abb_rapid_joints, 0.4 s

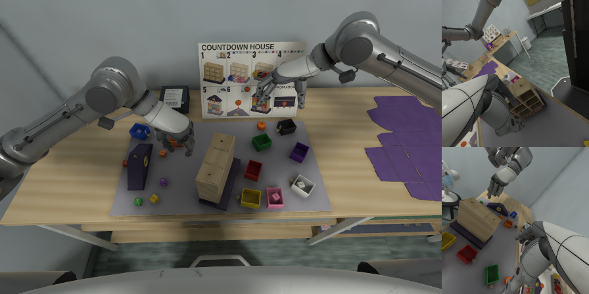R joints 47 62 -39 120 90 -68 -15, 570 -191 261, 0 0 -100, 26 96 0, 104, tips 9 -10 133, 25 112 135, 6 113 135, -11 113 131. L joints 39 48 -36 133 90 -82 -27, 441 104 213, -1 0 -100, 27 96 0, 17, tips 15 -27 134, 17 -74 136, 7 -47 80, -11 -44 71. Torso joints 801. Base. Head -2 55. Camera 127 -3 688, 56 -2 -83, -3 -100 0
T_ROB_R: MoveAbsJ [47.1,62.4,-38.8,120.5,90.2,-67.5,-14.9], vmax, fine, tool0;
T_ROB_R: g_MoveTo 103.7;
T_ROB_R: Set_thumb [8.7,-10.1,133.0];
T_ROB_R: Set_index [24.9,112.4,134.9];
T_ROB_R: Set_middle [6.5,112.8,135.3];
T_ROB_R: Set_ring [-11.4,113.2,131.3];
T_ROB_L: MoveAbsJ [38.7,47.9,-36.0,133.0,90.1,-82.2,-27.5], vmax, fine, tool0;
T_ROB_L: g_MoveTo 17.3;
T_ROB_L: Set_thumb [14.7,-26.9,133.9];
T_ROB_L: Set_index [16.6,-74.2,135.7];
T_ROB_L: Set_middle [7.0,-46.6,80.1];
T_ROB_L: Set_ring [-10.5,-43.7,70.9];
Set_torso [800.7];
Set_base [0.0,0.0,0.0];
Set_head [-1.6,55.5];

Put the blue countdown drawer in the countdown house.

T_ROB_R: Set_thumb [8.8,-9.9,133.1];
T_ROB_R: Set_index [24.9,112.2,134.9];
T_ROB_R: Set_middle [6.5,112.7,135.4];
T_ROB_R: Set_ring [-11.4,113.0,131.4];
T_ROB_L: g_MoveTo 32.0;
T_ROB_L: Set_thumb [12.7,-12.9,135.9];
T_ROB_L: Set_index [18.6,-89.2,137.7];
T_ROB_L: Set_middle [6.0,-50.7,100.1];
T_ROB_L: Set_ring [-10.5,-43.5,70.5];
Set_head [-1.9,55.5];
